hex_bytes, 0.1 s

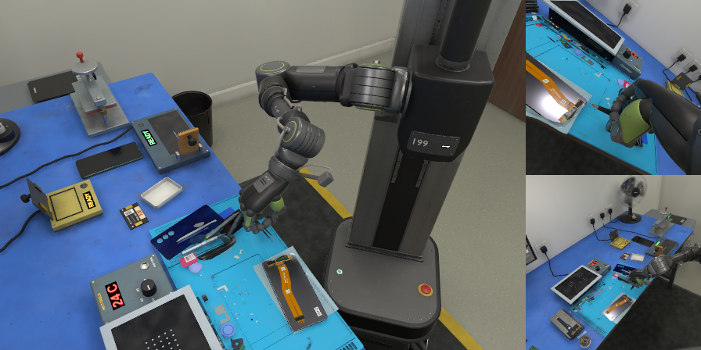R -9 691 564, 5 99 -12, -91 0 -41, 0, tips 18 42 97, 23 56 95, 7 50 62, -12 48 56, -26 45 51. Camera 1502, -1 69 73, 100 1 0

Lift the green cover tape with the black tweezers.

8237F67D181E7FE726FFF800800800800800800800800800800800800800800800
